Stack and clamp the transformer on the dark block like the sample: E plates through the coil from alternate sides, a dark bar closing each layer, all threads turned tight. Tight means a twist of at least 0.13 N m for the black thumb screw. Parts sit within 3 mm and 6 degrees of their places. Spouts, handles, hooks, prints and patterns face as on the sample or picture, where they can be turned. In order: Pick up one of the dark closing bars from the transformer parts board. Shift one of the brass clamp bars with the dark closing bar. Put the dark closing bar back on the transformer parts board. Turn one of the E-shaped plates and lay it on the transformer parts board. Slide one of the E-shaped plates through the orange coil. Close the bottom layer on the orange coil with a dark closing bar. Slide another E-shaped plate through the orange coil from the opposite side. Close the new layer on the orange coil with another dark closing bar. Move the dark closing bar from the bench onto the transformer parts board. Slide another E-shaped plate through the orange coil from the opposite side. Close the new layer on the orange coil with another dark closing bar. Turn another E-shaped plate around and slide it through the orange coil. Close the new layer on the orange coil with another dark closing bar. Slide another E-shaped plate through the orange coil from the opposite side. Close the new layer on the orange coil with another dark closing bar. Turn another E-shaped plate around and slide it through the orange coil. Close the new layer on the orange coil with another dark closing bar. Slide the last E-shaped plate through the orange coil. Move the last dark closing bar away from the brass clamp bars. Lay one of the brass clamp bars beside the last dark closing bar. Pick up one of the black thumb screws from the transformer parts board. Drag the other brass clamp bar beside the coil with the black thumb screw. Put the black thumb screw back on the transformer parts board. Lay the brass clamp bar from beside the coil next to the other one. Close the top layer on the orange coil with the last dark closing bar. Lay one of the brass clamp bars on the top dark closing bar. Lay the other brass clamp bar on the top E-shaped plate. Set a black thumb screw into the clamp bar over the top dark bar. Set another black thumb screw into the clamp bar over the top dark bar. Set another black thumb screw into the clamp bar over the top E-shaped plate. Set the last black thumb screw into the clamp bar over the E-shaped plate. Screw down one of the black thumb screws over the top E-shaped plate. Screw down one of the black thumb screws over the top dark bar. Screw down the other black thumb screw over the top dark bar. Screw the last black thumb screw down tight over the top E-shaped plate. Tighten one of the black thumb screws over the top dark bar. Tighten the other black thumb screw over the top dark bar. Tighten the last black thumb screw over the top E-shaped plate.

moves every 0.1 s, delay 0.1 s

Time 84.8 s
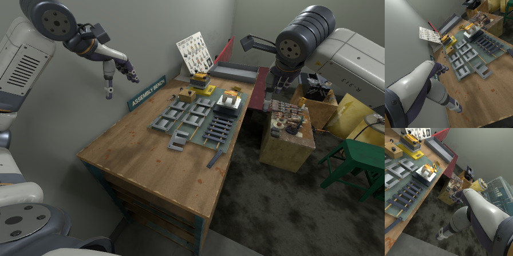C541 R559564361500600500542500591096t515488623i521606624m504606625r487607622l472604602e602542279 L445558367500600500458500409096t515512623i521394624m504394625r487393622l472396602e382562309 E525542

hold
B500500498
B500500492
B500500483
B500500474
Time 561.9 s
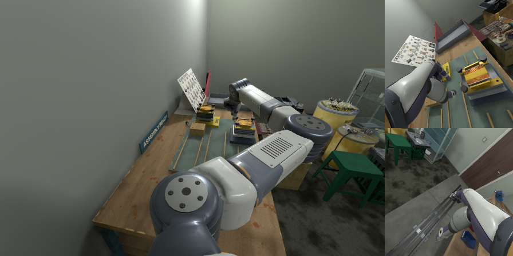C531 R642568246500600500599500512096t515488623i521606624m504606625r487607622l472604602e595546167 L553594442500599511493511401016t515475624i515431625m506457574r490459566l479461560e567555334 E583531

L453498534507521514500
L453497534508521514500
L453496534510521513500
L453494533511521513500
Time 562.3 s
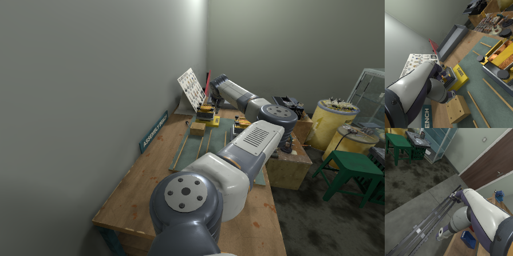C531 R642568246500600500599500512096t515488623i521606624m504606625r487607622l472604602e595546166 L533593457485596522462515409016t515475624i515431625m506457574r490459566l479461560e554555348 E583531

L453494533512521512500
L452493533513521511500e452501528
L451493533514521509500e445499527
L452493533515521508500e436497525
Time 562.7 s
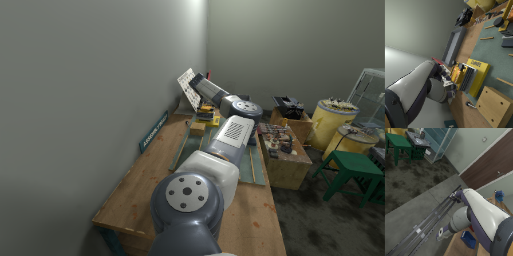C531 R642568246500600500599500512096t515488623i521606624m504606625r487607622l472604602e595546166 L513590472478588543433519428016t515475624i515431625m506457574r490459566l479461560e536557361 E583531

L454494532514521507500
L461500526512517505500
L470505519510513503500
L485504511506508502500
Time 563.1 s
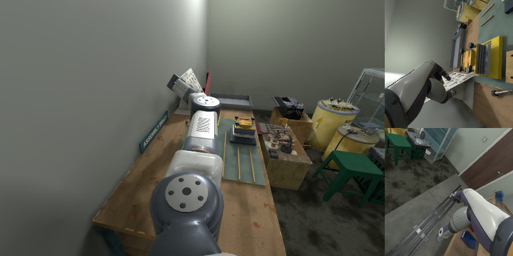C531 R642568246500600500599500512096t515488623i521606624m504606625r487607622l472604602e595546166 L495588485485576563414522453016t515475624i515431625m506457574r490459566l479461560e507557370 E583531

hold
L502500500
hold
hold
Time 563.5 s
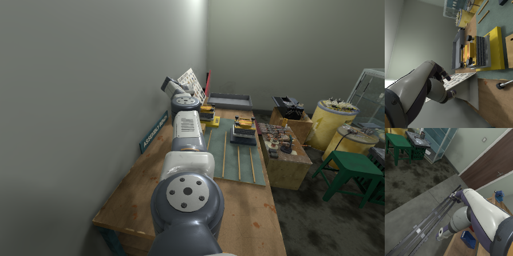C531 R642568246500600500599500512096t515488623i521606624m504606625r487607622l472604602e595546166 L491589488488572568411523461016t515475624i515431625m506457574r490459566l479461560e494557370 E583531

hold
hold
L500500500
hold
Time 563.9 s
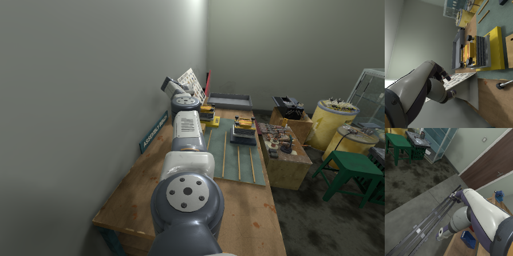C531 R642568246500600500599500512096t515488623i521606624m504606625r487607622l472604602e595546166 L491589488488572568411523461016t515475624i515431625m506457574r490459566l479461560e494557370 E583531

hold
hold
R500501500 L499502500
R500505500e500505500 L500506500e501505500
R500512500e500512500 L500512500e502512500
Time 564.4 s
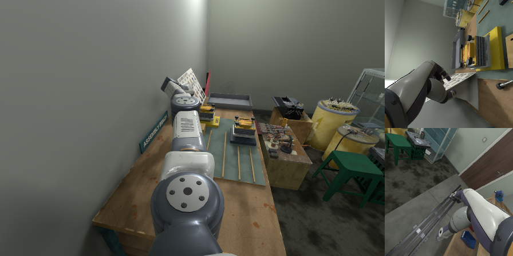C531 R642568246500600500599500512096t515488623i521606624m504606625r487607622l472604602e595546166 L491589488488572568411523461016t515475624i515431625m506457574r490459566l479461560e494557370 E583531

R500519500e500519500 L501518500e501519500
R500524500e500523500 L500523501e500522500
R500528500e500526499 L500528501e500524500
R500527500e500525499 L500527500e500525500
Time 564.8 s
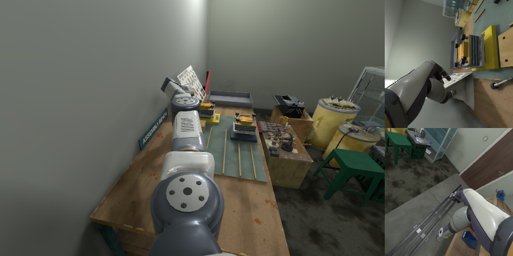C531 R642569246500600500599500512096t515488623i521606624m504606625r487607622l472604602e595546166 L491589488488572568411523461016t515475624i515431625m506457574r490459566l479461560e494557370 E583531

R500525500e500524500 L500525500e501524500
R500524500e500524500 L500524500e501524500
R500523500e500523500 L500523500e501523500
R500523500e500523500 L500524500e500523500
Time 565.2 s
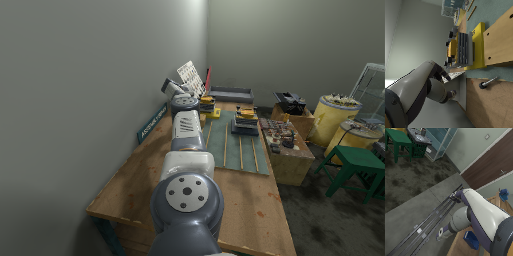C531 R642570246500600500599500512096t515488623i521606624m504606625r487607622l472604602e595547166 L491590488488572568411523461016t515475624i515431625m506457574r490459566l479461560e494557370 E583531

R500521500e500522500 L500522500e500522500
R500522500e500522500 L500521500e500522500
R500523500e500523500 L500522500e501523500
R500523500e500523500 L500523500e501523500
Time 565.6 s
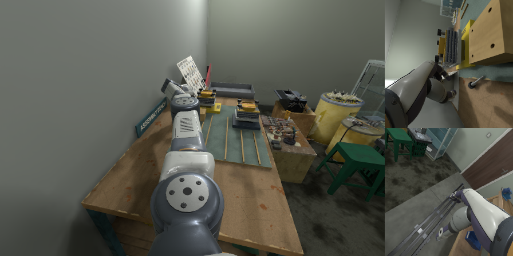C531 R642570246500600500599500512096t515488623i521606624m504606625r487607622l472604602e595547166 L491590488488572568411523461016t515475624i515431625m506457574r490459566l479461560e494557370 E583531

R500522500e500523500 L500523500e500523500
R500518500e500520501 L500518500e500522500
R500512500e500515501 L500512500e500518500
R500505500e500508502 L500506500501500500500
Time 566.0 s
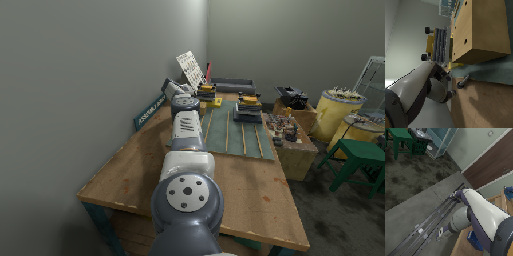C531 R642569246500600500599500512096t515488623i521606624m504606625r487607622l472604602e595547166 L491590488488572568411523461016t515475624i515431625m506457574r490459566l479461560e494557370 E583531

R500501500e500502501
hold
hold
hold
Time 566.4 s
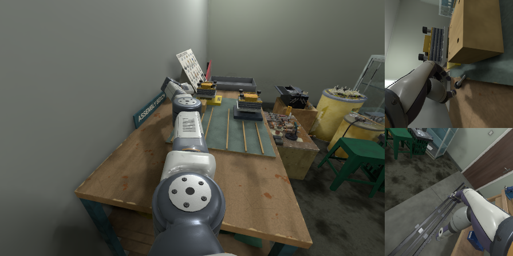C531 R642568246500600500599500512096t515488623i521606624m504606625r487607622l472604602e595546167 L491589488488572569411523461016t515475624i515431625m506457574r490459566l479461560e495558370 E583531

L500506500499500499500
L500510500498500499500
L499510500
L500508500
